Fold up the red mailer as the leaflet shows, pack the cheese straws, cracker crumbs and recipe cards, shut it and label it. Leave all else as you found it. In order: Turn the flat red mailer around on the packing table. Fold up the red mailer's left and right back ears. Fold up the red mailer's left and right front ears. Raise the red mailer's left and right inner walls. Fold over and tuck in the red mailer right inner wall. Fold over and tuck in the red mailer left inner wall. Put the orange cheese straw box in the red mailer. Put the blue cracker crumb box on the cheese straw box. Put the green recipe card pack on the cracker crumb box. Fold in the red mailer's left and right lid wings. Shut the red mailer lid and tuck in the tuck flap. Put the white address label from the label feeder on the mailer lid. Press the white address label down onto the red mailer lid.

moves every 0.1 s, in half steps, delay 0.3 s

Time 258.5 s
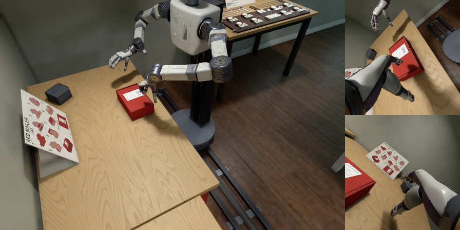C545 R405721588459581457445441441096t515488623i521605625m504607625r487605622l472604602e439687706 L465718509497599485559489420096t515512623i524394624m507394625r490459566l479461559e552649475

R489498504 L521486469e524494505
L511494483
R497500500
L500500500
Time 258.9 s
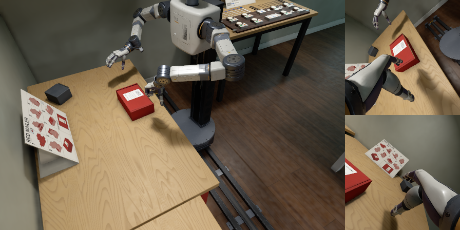C545 R401719590462583459443444440096t515488623i522606624m504607625r487607621l472605602e436682707 L474711497497599485559490420096t515512623i524394624m507394625r490459566l479461559e566648475

hold
R500500500501500498500
hold
hold
hold
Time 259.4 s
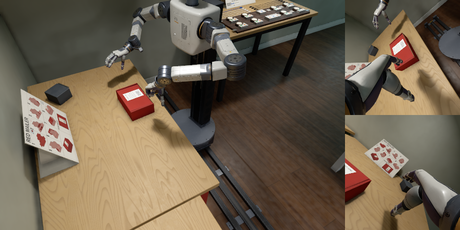C545 R400719590462583459443444440096t515488623i522606624m504607625r487607621l472605602e436681707 L474711496498599485559489420096t515512623i524394624m507394625r490459566l479461559e567647475

hold
hold
R503500500
hold
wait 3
